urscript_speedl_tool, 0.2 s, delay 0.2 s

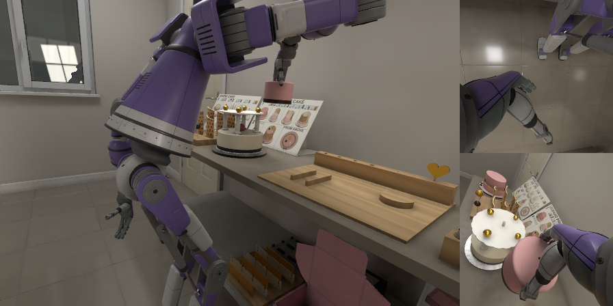R 196 -43 1043, 0 100 0, 3 0 100, 96, tips 15 -16 121, 21 111 121, 5 110 124, -12 106 122. L -428 545 882, -22 40 -89, -25 -90 -35, 96, tips 15 12 123, 21 -106 124, 4 -106 125, -13 -107 122. Base. Camera 1079, 1 24 97, 100 -6 0

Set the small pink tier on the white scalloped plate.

speedl(in_tool([0.147, 0.180, 0.000, -0.02, 0.02, -0.66]), a=5) # right
rq_move(0) # right
set_thumb([0.000, 0.000, 0.000]) # right
set_index([0.000, 0.000, 0.000]) # right
set_middle([0.000, 0.000, 0.000]) # right
set_ring([0.000, 0.000, 0.000]) # right
speedl(in_tool([0.000, 0.000, 0.000, 0.00, 0.00, 0.00]), a=5) # left
rq_move(0) # left
set_thumb([0.000, 0.000, 0.000]) # left
set_index([0.000, 0.000, 0.000]) # left
set_middle([0.000, 0.000, 0.000]) # left
set_ring([0.000, 0.000, 0.000]) # left
set_base([0.000, 0.000, 0.00])
